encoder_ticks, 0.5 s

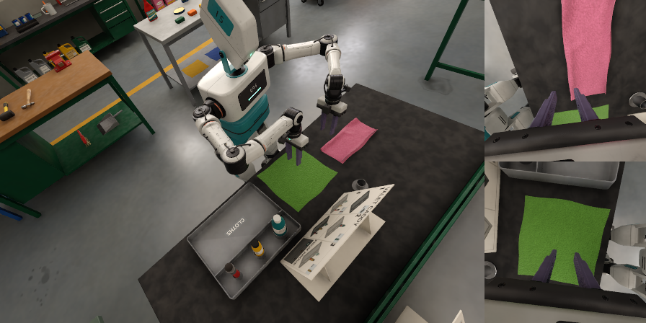R joints 95 27 -95 109 -90 92 3, 406 -98 90, 4 -11 -99, -98 18 -6, 44. L joints 88 43 -87 105 -87 83 -39, 453 143 88, 1 -16 -99, 98 -18 5, 44. Torso joints 338. Base. Camera 779 -655 1044, -49 35 -80, 77 60 -21
3134,2350,964,3292,1028,3094,2085,44,3051,2541,1053,3243,1055,2991,1600,44,338,0,0,2048

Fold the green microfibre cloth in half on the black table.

3149,2448,926,3517,1064,3160,2213,44,3034,2500,1048,3431,1038,2932,1823,44,340,0,0,2048
